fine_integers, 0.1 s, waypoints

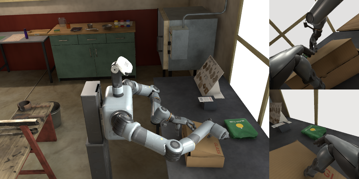R 679 4 117, -25 54 -80, 94 33 -7, 94, tips 18 -5 123, 29 104 124, 6 107 125, -18 107 121. L 481 12 141, 36 -7 -93, -93 4 -36, 96, tips 17 12 122, 29 -105 124, 6 -107 124, -18 -107 121. Base. Camera 191 -1305 1210, -3 87 -48, 100 1 -4
67861,407,11712,-14992,-20701,-4112,9411,1816,-494,12309,2887,10420,12412,560,10714,12450,-1797,10678,12110,48123,1189,14133,-19920,20999,-4419,9600,1706,1240,12157,2891,-10458,12398,560,-10726,12446,-1794,-10653,12148,0,0,0

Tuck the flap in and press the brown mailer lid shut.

67856,397,11505,-15033,-20662,-4127,9600,1767,-740,12213,2907,10597,12388,560,10730,12448,-1759,10653,12100,47118,1782,13733,-19933,21196,-3474,9600,1719,1252,12152,2937,-10613,12305,560,-10754,12420,-1830,-10647,12152,-56,0,5
